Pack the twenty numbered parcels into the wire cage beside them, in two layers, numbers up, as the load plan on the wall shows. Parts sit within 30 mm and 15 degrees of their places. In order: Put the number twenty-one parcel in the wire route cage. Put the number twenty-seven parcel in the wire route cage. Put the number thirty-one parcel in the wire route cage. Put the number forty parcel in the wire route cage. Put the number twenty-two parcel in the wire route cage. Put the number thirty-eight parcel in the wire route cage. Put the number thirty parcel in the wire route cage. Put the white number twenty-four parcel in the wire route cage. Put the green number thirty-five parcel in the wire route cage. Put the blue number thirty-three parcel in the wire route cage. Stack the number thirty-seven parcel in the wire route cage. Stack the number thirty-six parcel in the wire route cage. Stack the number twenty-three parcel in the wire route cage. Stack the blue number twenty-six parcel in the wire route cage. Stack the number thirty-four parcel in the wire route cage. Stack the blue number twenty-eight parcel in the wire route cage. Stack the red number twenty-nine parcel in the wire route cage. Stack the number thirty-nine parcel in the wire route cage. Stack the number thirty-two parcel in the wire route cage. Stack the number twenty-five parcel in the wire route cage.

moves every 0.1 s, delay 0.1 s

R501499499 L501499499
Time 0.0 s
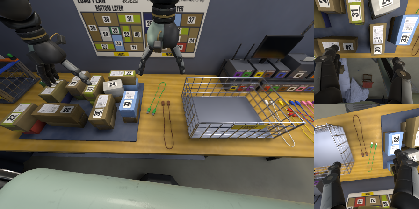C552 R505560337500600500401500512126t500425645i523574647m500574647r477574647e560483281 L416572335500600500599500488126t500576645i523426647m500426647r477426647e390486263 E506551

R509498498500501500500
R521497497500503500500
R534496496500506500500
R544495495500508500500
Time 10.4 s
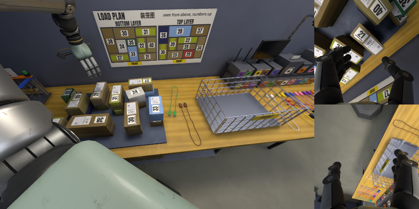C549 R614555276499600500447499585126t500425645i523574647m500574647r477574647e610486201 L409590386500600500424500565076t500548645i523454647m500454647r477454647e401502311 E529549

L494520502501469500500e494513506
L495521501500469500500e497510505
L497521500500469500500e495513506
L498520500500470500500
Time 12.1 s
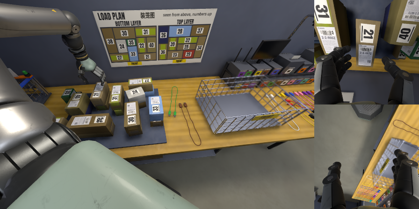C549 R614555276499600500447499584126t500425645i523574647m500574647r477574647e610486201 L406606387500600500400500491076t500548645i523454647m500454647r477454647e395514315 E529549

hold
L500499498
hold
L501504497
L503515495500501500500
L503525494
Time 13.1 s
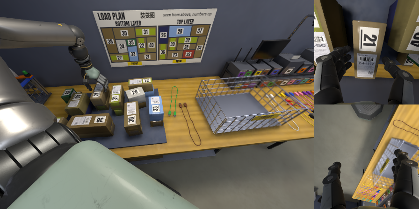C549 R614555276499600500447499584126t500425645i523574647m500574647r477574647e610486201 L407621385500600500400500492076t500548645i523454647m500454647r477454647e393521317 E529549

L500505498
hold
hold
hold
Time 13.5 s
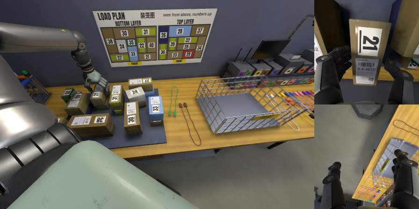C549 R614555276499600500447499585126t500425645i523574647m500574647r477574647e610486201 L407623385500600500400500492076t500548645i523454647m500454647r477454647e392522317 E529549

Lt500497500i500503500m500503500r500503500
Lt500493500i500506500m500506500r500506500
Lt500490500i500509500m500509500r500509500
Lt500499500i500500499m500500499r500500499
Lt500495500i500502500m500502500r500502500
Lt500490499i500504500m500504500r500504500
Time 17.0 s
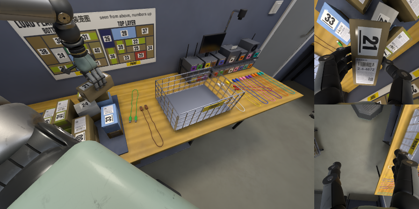C549 R614555276499600500447499584126t500425645i523574647m500574647r477574647e611486200 L421591364500600500416500554063t500541645i523461647m500461647r477461647e393499296 E529549

B547452421
B547452423
B547452423
B545454425
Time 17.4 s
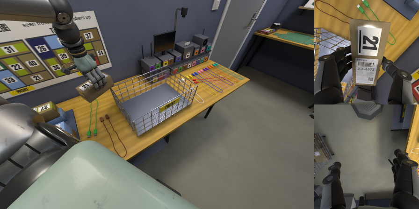C549 R614555276499600500447499584126t500425645i523574647m500574647r477574647e610486200 L421591364500600500416500554063t500541645i523461647m500461647r477461647e392499296 E529549

B542457430
B539460435
B535465442
B531470448
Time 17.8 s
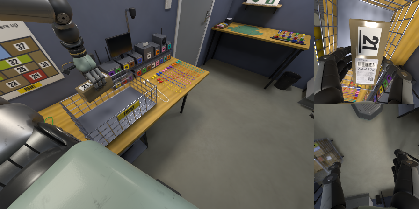C549 R613556276499600500447499584126t500425645i523574647m500574647r477574647e609486200 L421591364500600500416500554063t500541645i523461647m500461647r477461647e391499296 E529549

B527475457
B520481468
B514486477
B507493488
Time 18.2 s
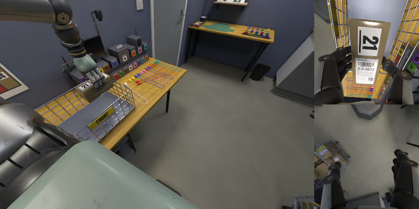C549 R613556276499600500447499584126t500425645i523574647m500574647r477574647e609486200 L420591364500600500416500554063t500541645i523461647m500461647r477461647e391499296 E529549

hold
hold
hold
hold
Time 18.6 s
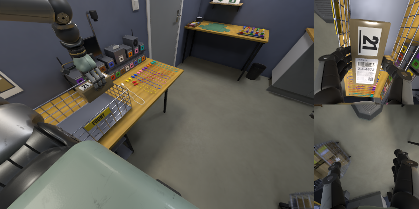C549 R614555276499600501446499584126t500425645i523574647m500574647r477574647e611486201 L421591364500600500416500554063t500541645i523461647m500461647r477461647e393499297 E529549

hold
hold
hold
hold
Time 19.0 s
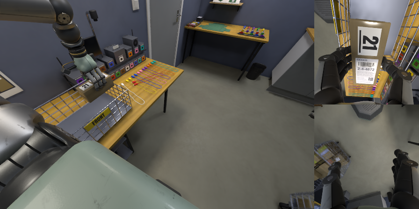C549 R614556276499600500447499585126t500425645i523574647m500574647r477574647e610486201 L421591364500600500416500554063t500541645i523461647m500461647r477461647e392499296 E529549

hold
hold
L505508499
L510520498500501500500
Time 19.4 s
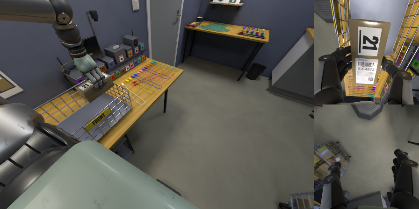C549 R614555276499600500447499584126t500425645i523574647m500574647r477574647e610486201 L422592364500600500416500554063t500541645i523461647m500461647r477461647e392500297 E529549

L510532498
L507540499
L504544499
L503545498
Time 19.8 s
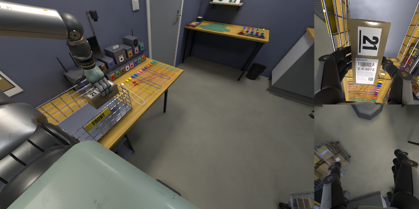C549 R614555276499600500447499584126t500425645i523574647m500574647r477574647e610486201 L425610364500600500416500555063t500541645i523461647m500461647r477461647e390508304 E529549

L502540498
L501537498
L503531499
L505525500
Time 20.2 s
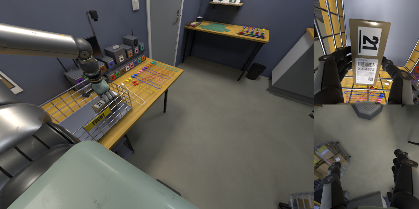C549 R614555276499600500447499585126t500425645i523574647m500574647r477574647e610486201 L426627364500600500416500555063t500541645i523461647m500461647r477461647e388518310 E529549

L507519500
L509515500
L507511500
L503508499
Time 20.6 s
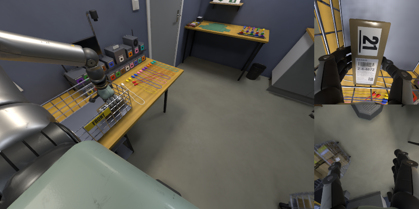C549 R614555276499600500447499585126t500425645i523574647m500574647r477574647e610486201 L429635364500600500416500555063t500541645i523461647m500461647r477461647e390522315 E529549

L500503499
hold
hold
hold
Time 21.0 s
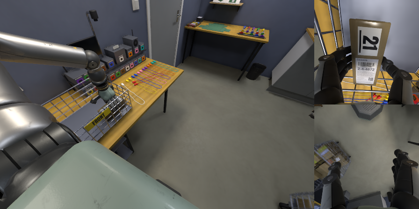C549 R614555276499600500447499585126t500425645i523574647m500574647r477574647e610486201 L429636365500600500416500555063t500541645i523461647m500461647r477461647e390523315 E529549

hold
hold
L500499499
hold
L501499499
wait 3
Lt500492500i500504500m500504500r500504500
Lt500501500i500501500m500501500r500501500
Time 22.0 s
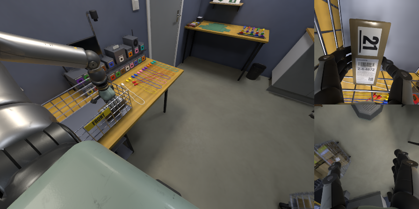C549 R614555276499600500447499584126t500425645i523574647m500574647r477574647e610486201 L429636365501600500416501555065t500543645i523460647m500460647r477460647e390523315 E529549

Li500499500m500499500r500499500
hold
Lt500499500i500498500m500498500r500498500
Lt500500499
Lt500502500i500496500m500496500r500496500
Lt500503500i500497500m500497500r500497500
Li500498500m500498500r500498500
Lt500501500
L500497498499501499500
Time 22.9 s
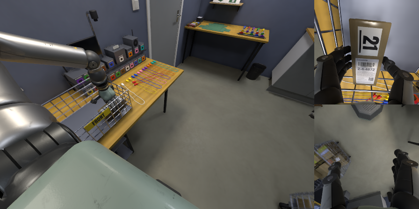C549 R614555276499600500447499584126t500425645i523574647m500574647r477574647e610486201 L429636365500600500416500555072t500546645i523456647m500456647r477456647e390523315 E529549

L501492498497501496500
L502489498495500492500
L502491497493500488500
L502493497491500487500
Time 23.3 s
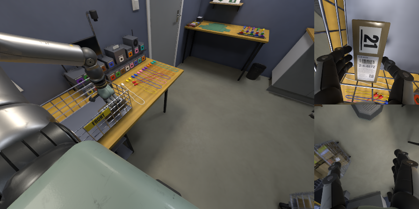C549 R614555276499600500447499585126t500425645i523574647m500574647r477574647e610486201 L430633364512599493418514555072t500546645i523456647m500456647r477456647e387524313 E529549

L502494497490500486500t500499500
L502495497491500486500
L503496497491500487500
L503495496491500487500
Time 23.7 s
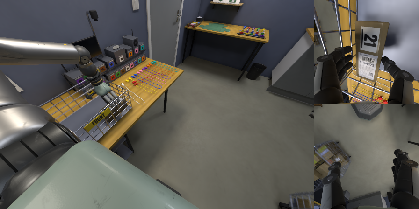C549 R614555276499600500447499585126t500425645i523574647m500574647r477574647e610486201 L432631363532592479423538551072t500546645i523456647m500456647r477456647e387528314 E529549

L503495496491500486500
L504496496492500487500
L504497496493500489500
L504497497495500492500t500498501
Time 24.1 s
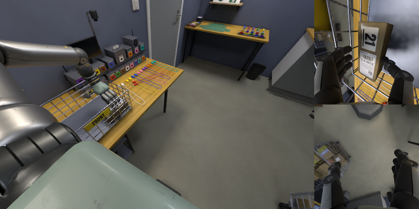C549 R614555276499600500447499585126t500425645i523574647m500574647r477574647e610486201 L433629362548581467432558545072t500546645i523456647m500456647r477456647e388531317 E529549

hold
L501498498500500499500
hold
L500499498t500499500
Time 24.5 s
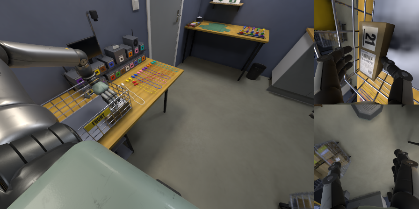C549 R614555276499600500447499584126t500425645i523574647m500574647r477574647e610486201 L434629362551579466434561544071t500545646i523456647m500456647r477456647e388532317 E529549

hold
Lt500501500i500498500m500498500r500498500
L498495500t500506500i500494500m500494500r500494500
L495491502t500508500i500493500m500493500r500493500
L494485503t500507499i500494500m500494500r500494500
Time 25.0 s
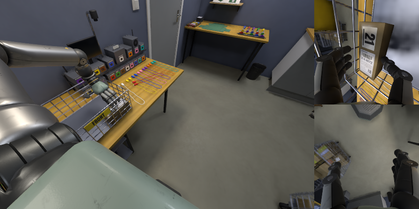C549 R614555276499600500447499585126t500425645i523574647m500574647r477574647e610486201 L433628362551579466434561544079t500549646i523452647m500452647r477452647e389531317 E529549

L495478502
L495470499500498501500
L493464497501494501500t500501500
L489466495501490502500e486488476
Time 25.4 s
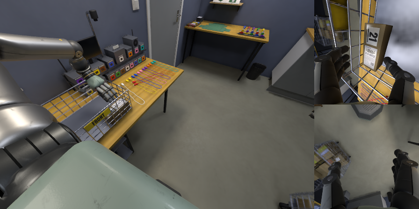C549 R614555276499600500447499585126t500425645i523574647m500574647r477574647e610486200 L430615363552580469432560541085t500552645i523449647m500449647r477449647e386526312 E529549

L485474493501487503500e485488472
L483478493501486503500e485489470
L479480493501483504500e486487466
L474481492501480505500e488482461
